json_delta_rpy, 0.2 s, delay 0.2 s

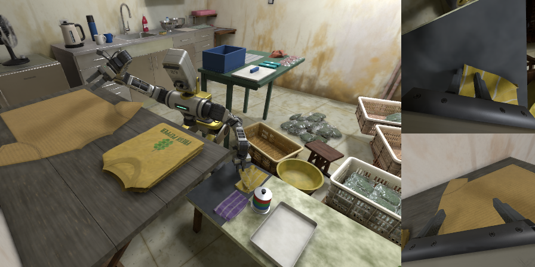R 515 -226 640, 81 -35 -46, -39 -92 1, 110. L 49 413 16, -1 0 -100, -72 70 1, 27. Base. Camera 1018 773 1003, -68 -47 -56, -56 83 -2

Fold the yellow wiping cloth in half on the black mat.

{"left": {"position": {"x": -2.4, "y": 2.5, "z": -0.9}, "grip": 0.11}}
